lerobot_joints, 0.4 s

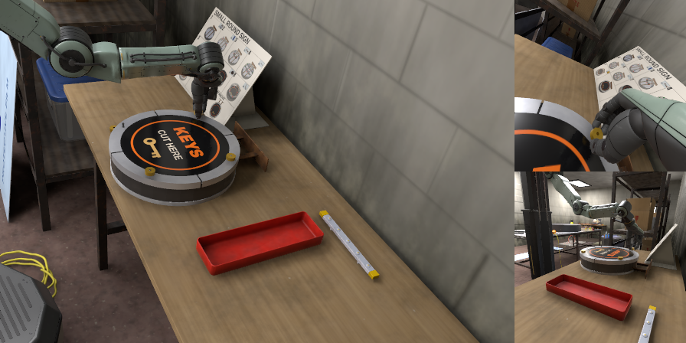R joints 20 43 51 35 -82 -72, 752 -108 108, 0 0 -100, 63 78 0, 17, tips 19 36 148, 31 73 150, 8 72 149, -13 52 67. Torso joints 708. Base. Camera -54 -1223 908, 57 57 -59, 78 -61 16
{"j1.pos": 19.5, "j2.pos": 42.8, "j3.pos": 51.3, "j4.pos": 35.2, "j5.pos": -81.8, "j6.pos": -72.1, "grip.pos": 15, "thumb_x.pos": 18.8, "thumb_y.pos": 36.3, "thumb_z.pos": 148.2, "index_x.pos": 31.4, "index_y.pos": 73.3, "index_z.pos": 150.4, "middle_x.pos": 7.6, "middle_y.pos": 72.2, "middle_z.pos": 149.1, "ring_x.pos": -13.4, "ring_y.pos": 52.1, "ring_z.pos": 67.3, "t1.pos": 708.3, "forward.pos": 0.0, "left.pos": 0.0, "turn_left.pos": 0.0}

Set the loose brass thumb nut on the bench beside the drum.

{"j1.pos": 23.1, "j2.pos": 38.7, "j3.pos": 64.0, "j4.pos": 34.3, "j5.pos": -89.0, "j6.pos": -66.5, "grip.pos": 2, "thumb_x.pos": 20.8, "thumb_y.pos": 45.2, "thumb_z.pos": 145.3, "index_x.pos": 30.2, "index_y.pos": 65.3, "index_z.pos": 148.2, "middle_x.pos": 7.4, "middle_y.pos": 68.5, "middle_z.pos": 147.3, "ring_x.pos": -13.4, "ring_y.pos": 52.2, "ring_z.pos": 67.4, "t1.pos": 708.2, "forward.pos": 0.0, "left.pos": 0.0, "turn_left.pos": 0.0}
